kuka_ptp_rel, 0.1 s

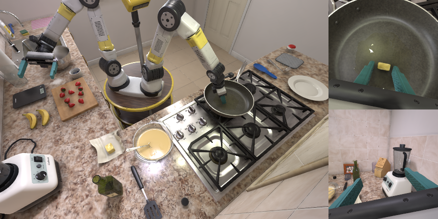R joints 37 -17 -20 135 82 74 39, 438 -305 1282, 90 42 -10, 43 -86 26, 110. L joints 41 8 -39 125 -25 19 -131, 135 647 985, -12 41 -91, 96 26 0, 48. Camera 844 415 1732, -58 -14 -80, -21 98 -2

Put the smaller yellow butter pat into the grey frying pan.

L: PTP_REL {A1 -0.74, A2 -0.90, A3 -0.35, A4 0.15, A5 -0.96, A6 0.80, A7 0.82}
